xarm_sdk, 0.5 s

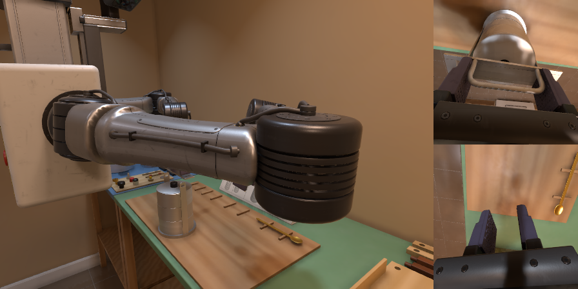R 377 -269 1099, -9 29 -95, 95 30 0, 32. L 324 -2 1083, 0 0 -100, 0 -100 0, 85. Base. Camera -31 -741 1331, 55 81 -21, 82 -57 -3
right.set_servo_cartesian([377.3, -269.0, 1099.2, 179.7, -17.9, 107.7])
right.set_gripper_position(287)
left.set_servo_cartesian([324.0, -2.0, 1083.1, 179.8, -0.2, -0.2])
left.set_gripper_position(764)
base.move(0.0, 0.0, 0.0)

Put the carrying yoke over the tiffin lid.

right.set_servo_cartesian([377.4, -269.0, 1099.2, 179.7, -17.9, 107.7])
left.set_servo_cartesian([306.2, -1.4, 1069.5, 179.8, -0.2, -0.2])
left.set_gripper_position(674)
base.move(0.0, -0.1, 0.0)
